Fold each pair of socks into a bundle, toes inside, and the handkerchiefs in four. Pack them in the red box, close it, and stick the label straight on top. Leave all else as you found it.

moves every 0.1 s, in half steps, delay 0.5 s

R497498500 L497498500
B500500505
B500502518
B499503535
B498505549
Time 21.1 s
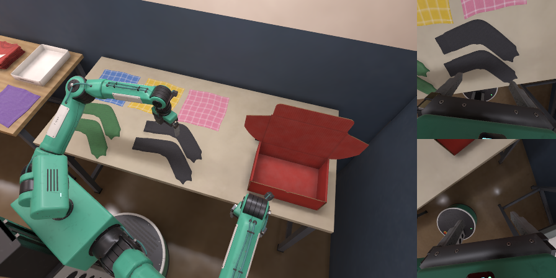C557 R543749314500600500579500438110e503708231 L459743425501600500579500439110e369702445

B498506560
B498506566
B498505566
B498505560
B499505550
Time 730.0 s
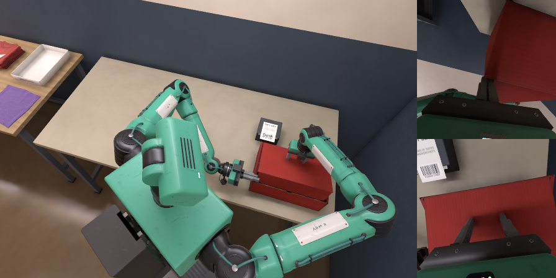C557 R609760391502600506596500471061e618672301 L565762369595499470530508595002e470716453

R498504497 L498502497500500500500
L499506496498500501500
R498504497 L498504494498502501500
R498504497 L497502492498502501512
L496500488
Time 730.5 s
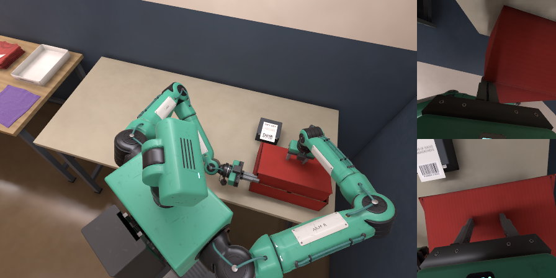C557 R609761391502600505596500471061e618673301 L565763369595500470530505595002e467720453

L493500488500500500500
L484500495
L470500503
L448498514
L436498518
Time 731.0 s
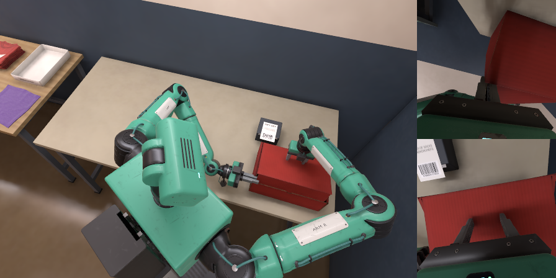C557 R609761391502600505596500471061e618673301 L564764367595500470530508595014e467721452

L452498513
Le478502504
hold
hold
hold
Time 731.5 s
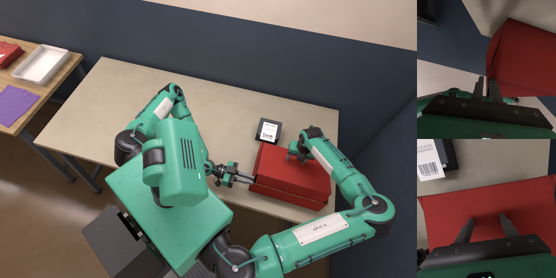C557 R609761391502600505596500471061e618673301 L556764369595500470530508595014e462722454

hold
R498506497
R499508496
R498512494
R499514496
R499516496
R499516496
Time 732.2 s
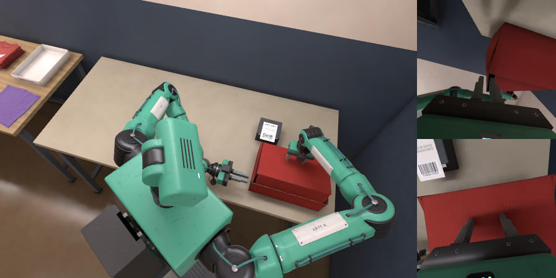C557 R609761391502600505596500471061e618673301 L552764370595500470530508595014e456722455

R498516497
R498514497
R498512497
R499512498
R499512498
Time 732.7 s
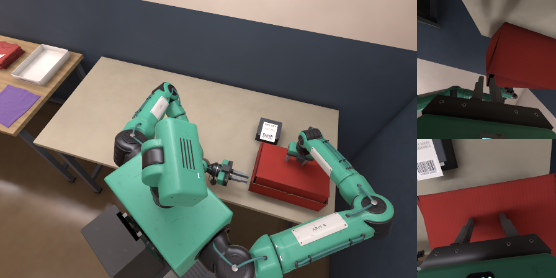C557 R609763390502600505596500471061e618674301 L552764370595500470530508595014e456722455

R499510498
R499510498
R499508498
R499506498
hold
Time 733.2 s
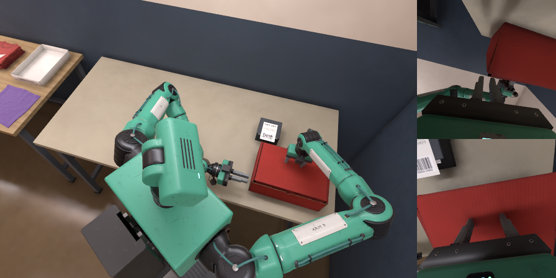C557 R608767390502600505596500471061e618676301 L552764370595500470530508595014e456722455

hold
R499500498 L497498502497500502503
R500484497e498490501 L491498522486500505500
R499466496 L485496544474498509504
R499456496 L485494554471498512500
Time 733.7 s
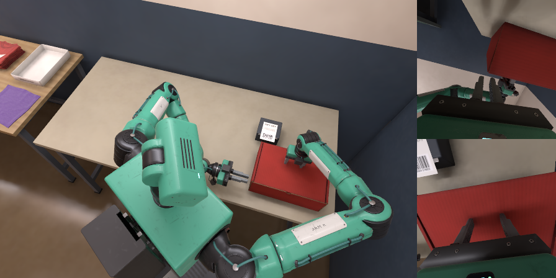C557 R608768390502600505596500471061e618677302 L552764370595500470530508595014e456722455

R498460494500500500497 L490494553470498513505
R501466492 L500498553467496512500e467476510
R504470489 L508500551467496512500
R508472487 L511502552468498511500
R506476485500500500496 L511502552467498512504
